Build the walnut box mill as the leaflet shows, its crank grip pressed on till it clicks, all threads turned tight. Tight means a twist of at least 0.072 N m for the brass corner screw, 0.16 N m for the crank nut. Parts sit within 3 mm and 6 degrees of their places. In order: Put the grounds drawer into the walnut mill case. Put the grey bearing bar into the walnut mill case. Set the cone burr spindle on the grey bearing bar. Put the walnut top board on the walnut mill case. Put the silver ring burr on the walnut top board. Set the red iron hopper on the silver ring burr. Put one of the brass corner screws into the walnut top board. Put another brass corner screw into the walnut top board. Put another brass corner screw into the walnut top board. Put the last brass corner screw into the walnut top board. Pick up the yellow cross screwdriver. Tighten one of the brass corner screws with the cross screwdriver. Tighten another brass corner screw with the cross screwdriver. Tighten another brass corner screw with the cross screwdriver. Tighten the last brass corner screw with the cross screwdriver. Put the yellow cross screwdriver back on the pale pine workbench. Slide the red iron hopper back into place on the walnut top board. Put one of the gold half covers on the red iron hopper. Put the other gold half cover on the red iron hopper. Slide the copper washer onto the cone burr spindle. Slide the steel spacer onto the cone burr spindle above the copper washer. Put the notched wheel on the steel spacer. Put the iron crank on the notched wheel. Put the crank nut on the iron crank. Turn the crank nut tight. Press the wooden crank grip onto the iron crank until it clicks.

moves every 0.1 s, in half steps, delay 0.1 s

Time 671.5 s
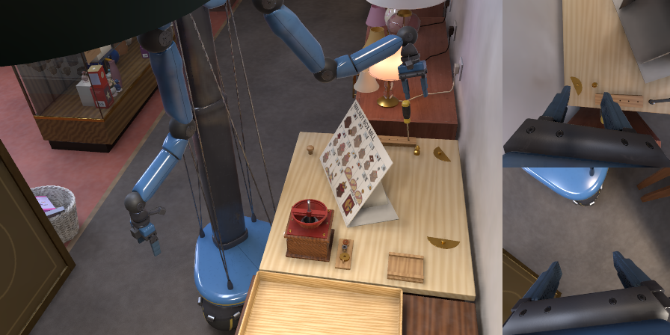C538 R367848589500600500570500429094e414744635 L637759670513593465415528544057e553728689

hold
hold
hold
hold
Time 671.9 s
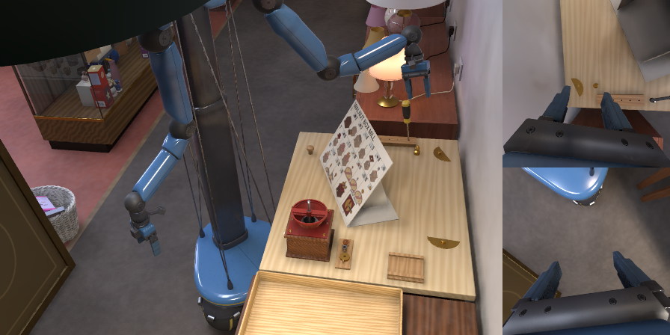C538 R367848589500600500570500429094e414744635 L637758670513593465415528545057e554728689

hold
B496501500
L500500500 B484502500
B468503500
B455504500
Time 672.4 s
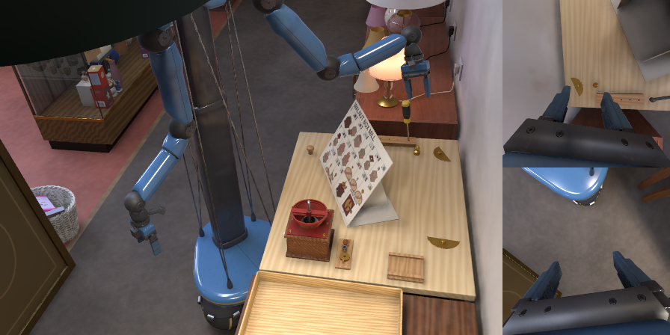C538 R366848592499600501570501429094e411744641 L636759672512593466415528545057e551728695

B450505500
B454505500
B466504501
B483502501
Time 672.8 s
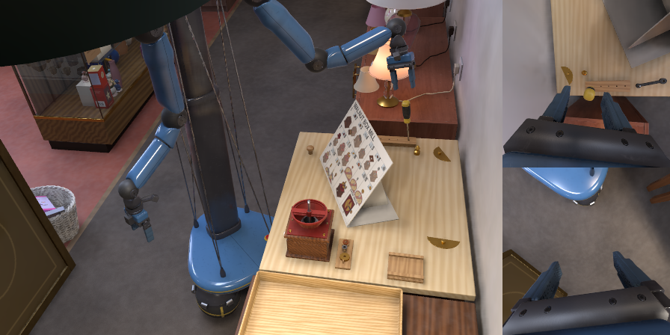C538 R356848613500600499570499429094e403744659 L625757694513593465415529544057e542728713

hold
hold
hold
hold
